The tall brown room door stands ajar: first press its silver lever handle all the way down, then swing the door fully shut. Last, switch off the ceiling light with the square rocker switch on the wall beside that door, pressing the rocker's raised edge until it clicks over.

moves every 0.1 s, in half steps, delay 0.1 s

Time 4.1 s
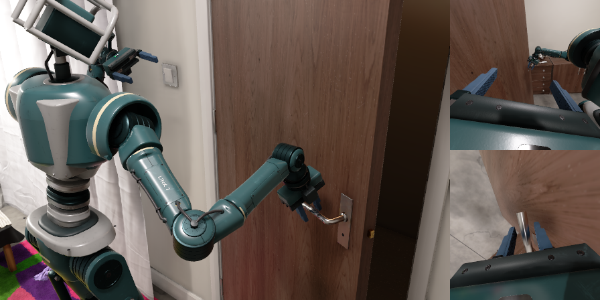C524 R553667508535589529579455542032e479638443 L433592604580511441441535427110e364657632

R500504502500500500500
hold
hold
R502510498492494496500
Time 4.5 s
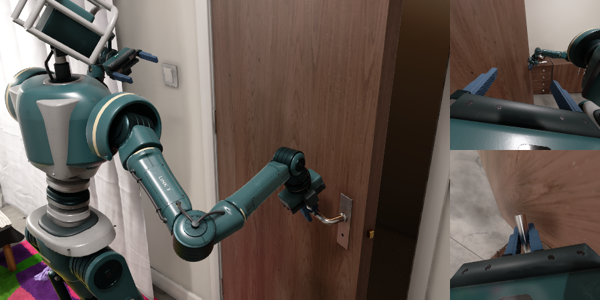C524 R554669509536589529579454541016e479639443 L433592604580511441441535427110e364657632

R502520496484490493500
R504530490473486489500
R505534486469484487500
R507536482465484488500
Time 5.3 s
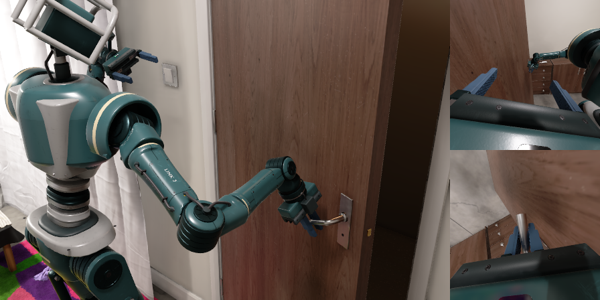C524 R556680504547588503567462564017e483632443 L433593604580511441441535427110e364657632

R505514484484492499500
hold
hold
hold
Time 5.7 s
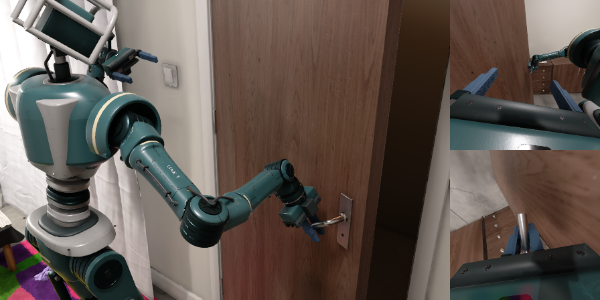C524 R557681502550586497563466570017e485630443 L433593605580510441441535427110e364657632

R514508497494496504500
R530510505494492504500
R549510520494488502500e551452526
R559512529496486504500e562436535
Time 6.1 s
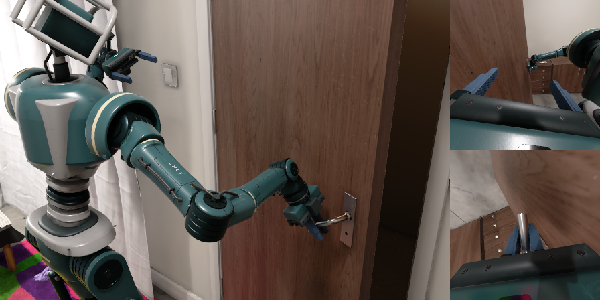C524 R561681504550586497561467572017e488628444 L432592604580510441441535427110e364657632

R555512529496486504500
R545512526496488504500
R537512524496488502500
R541512530496486502500
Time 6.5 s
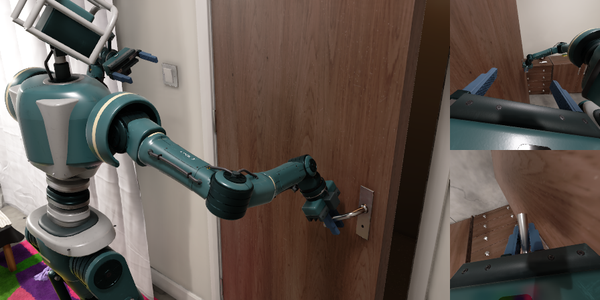C524 R573681509550586500556467576017e498620452 L433593605580511441441535427110e364657632

R558512545496484504500
R573512559496480504500
R577512571498478502500
R571510571496480502500
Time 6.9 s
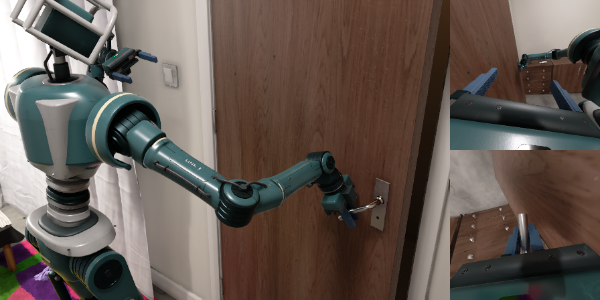C524 R587681517550586505549467581017e502633464 L433592604580511441441535427110e364657632

R559510565496482502500
R547508558496482502500
R532508547496486500500
R518508535494490500500
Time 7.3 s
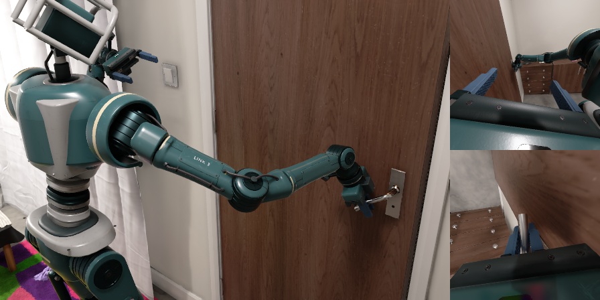C524 R601681528549586511540466585017e508636484 L433592604580511441441535427110e364657632

R503508522
R495508514
hold
hold
R492508510496496502500
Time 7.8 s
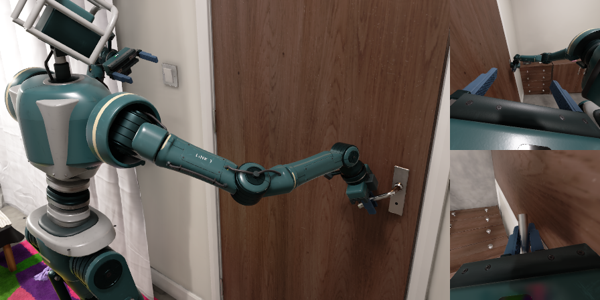C524 R603681530549586511538467586017e510635490 L433592604580511441441535427110e364657632

R497508514
R499508518496494502500
R501508520
R501510518494494502500
